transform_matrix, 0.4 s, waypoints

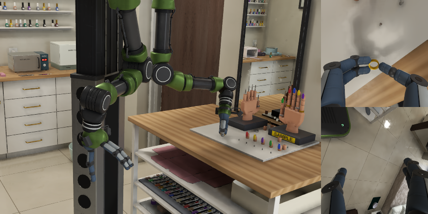R 142 -372 102, 50 0 -87, 87 0 50, 126, tips 0 -75 146, 12 74 147, -12 74 147. L 336 359 27, 0 2 -100, 17 -98 -2, 15, tips 0 17 129, 12 -15 131, -12 -15 130. Base. Camera 707 -1375 637, -36 89 -27, 92 38 4
right matrix: 0.001 0.865 0.501 0.142 1.000 0.000 -0.001 -0.372 -0.001 0.501 -0.865 0.102; gripper: 0.126; thumb: 0.000 -0.075 0.146; index: 0.012 0.074 0.147; middle: -0.012 0.074 0.147
left matrix: 0.985 0.175 -0.002 0.336 0.175 -0.984 0.022 0.359 0.002 -0.022 -1.000 0.027; gripper: 0.015; thumb: 0.000 0.017 0.129; index: 0.012 -0.015 0.131; middle: -0.012 -0.015 0.130
base: 0.000 0.000 0.000

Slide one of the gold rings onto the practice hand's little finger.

right matrix: 0.001 0.866 0.501 0.142 1.000 0.000 -0.001 -0.372 -0.001 0.501 -0.866 0.102
left matrix: 0.989 -0.144 0.022 0.333 -0.146 -0.976 0.159 0.365 -0.001 -0.161 -0.987 0.038; gripper: 0.013; thumb: 0.000 0.016 0.129; index: 0.012 -0.014 0.130; middle: -0.012 -0.015 0.131
